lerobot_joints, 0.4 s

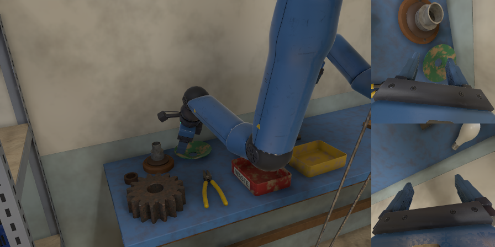R joints 0 18 102 0 -96 15, 615 -216 210, 42 0 -91, 24 96 11, 94. L joints 7 7 94 0 -70 -123, 589 281 91, 51 7 -86, 78 -45 43, 60. Torso joints 771. Base. Camera -359 586 595, 87 -30 -40, -35 -93 -7
{"right_j1.pos": 0.1, "right_j2.pos": 18.3, "right_j3.pos": 102.5, "right_j4.pos": 0.1, "right_j5.pos": -95.8, "right_j6.pos": 15.2, "right_grip.pos": 100, "left_j1.pos": 7.1, "left_j2.pos": 6.7, "left_j3.pos": 94.2, "left_j4.pos": -0.5, "left_j5.pos": -69.9, "left_j6.pos": -123.1, "left_grip.pos": 64, "t1.pos": 770.8, "forward.pos": 0.0, "left.pos": 0.0, "turn_left.pos": 0.0}

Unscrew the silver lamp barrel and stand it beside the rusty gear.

{"right_j1.pos": 0.1, "right_j2.pos": 18.2, "right_j3.pos": 102.5, "right_j4.pos": 0.1, "right_j5.pos": -95.8, "right_j6.pos": 15.2, "right_grip.pos": 100, "left_j1.pos": 13.1, "left_j2.pos": 25.8, "left_j3.pos": 77.4, "left_j4.pos": 0.9, "left_j5.pos": -92.9, "left_j6.pos": -153.4, "left_grip.pos": 64, "t1.pos": 770.8, "forward.pos": -0.1, "left.pos": 0.1, "turn_left.pos": 0.0}
